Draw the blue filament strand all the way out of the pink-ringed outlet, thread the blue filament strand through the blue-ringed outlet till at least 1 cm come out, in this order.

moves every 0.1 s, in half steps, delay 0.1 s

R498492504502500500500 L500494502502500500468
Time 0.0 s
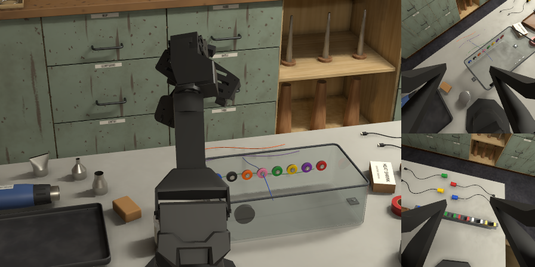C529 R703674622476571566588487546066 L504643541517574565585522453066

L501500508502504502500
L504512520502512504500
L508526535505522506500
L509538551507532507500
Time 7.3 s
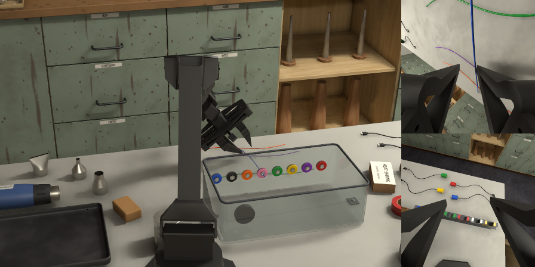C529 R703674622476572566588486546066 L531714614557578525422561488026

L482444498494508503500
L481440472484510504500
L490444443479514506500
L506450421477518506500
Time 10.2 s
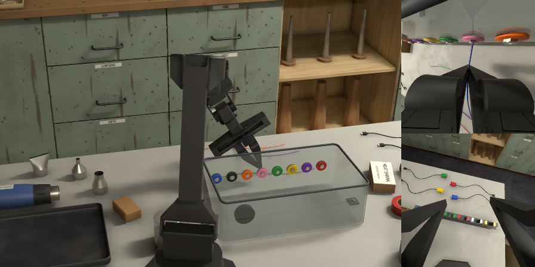C529 R703674622476572566588486546066 L537713589551585486415549483000

L437486516506500499500
L418482500508498501500
L404482488508498501500
L401482480508498501500
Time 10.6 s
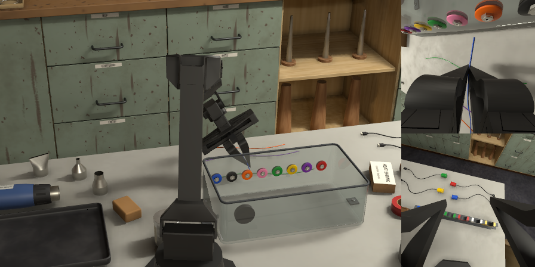C529 R703674622476572566588486546066 L529713592551585486414549484000

L412480481510498501500
L426480481
L448480483508498503500
L466480485
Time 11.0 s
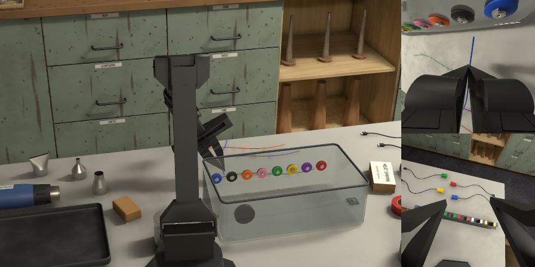C529 R703674622476571566588486546066 L514714588551585488414549483000

L481482492
hold
L494482505
hold
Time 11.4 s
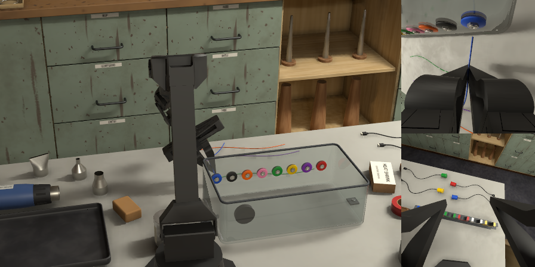C529 R703674622476571566588486546066 L510714586550586489414548483000

L496480504506498501500
L496482502502494500500
L494482499496490498500
L494482499496490498500
hold
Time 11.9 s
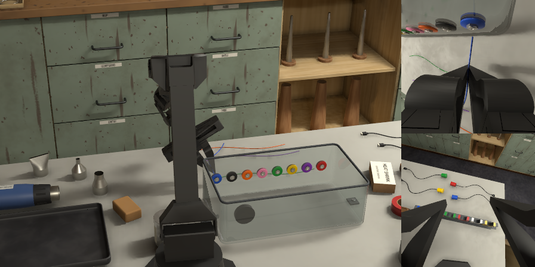C529 R703674622476571566588486546066 L510714585550586488414548481000

hold
hold
L500484504502496500500
L502484502
L504482496500498498500
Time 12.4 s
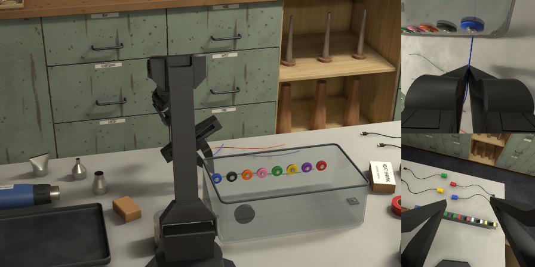C529 R703674622476571566588486546066 L509713585551585488415547477000

L505480489498502496500
L507478487499506494500
L507476489501510494500
hold
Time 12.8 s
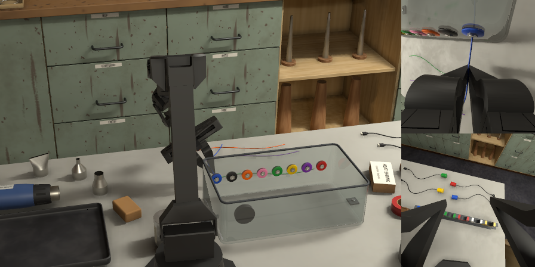C529 R703674622476571566588486546066 L510713583552584484415548477000

hold
hold
hold
L502482496506500499500
L505482487
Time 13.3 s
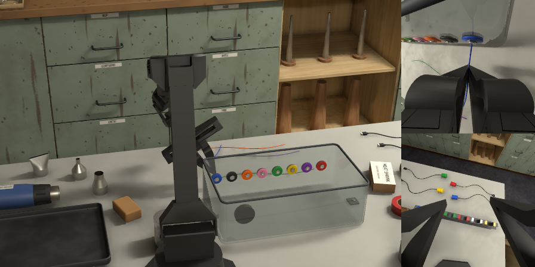C529 R703674622476571566588486546066 L510713582553583482416549478000

L506482481
L508482481
L508484481
L508486483
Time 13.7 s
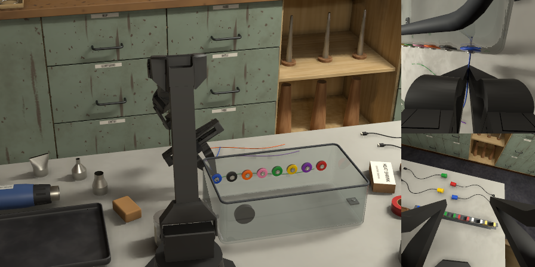C529 R703674622476571566588486546066 L511713578553583482416549478000

L507486489
hold
hold
hold
